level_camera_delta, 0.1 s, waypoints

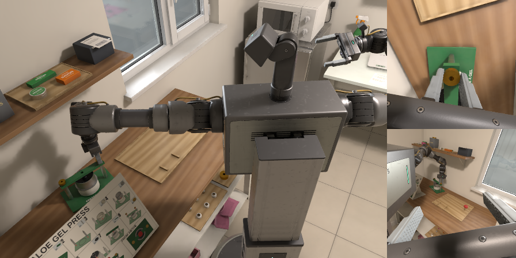R 473 600 1089, -99 15 -2, -8 -38 92, 110. L -518 1009 957, 0 100 0, 49 0 -87, 28. Base. Camera 1156, -5 66 75, 100 7 0

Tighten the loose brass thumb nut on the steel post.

R500500499 L500500500500502500514 B500500500
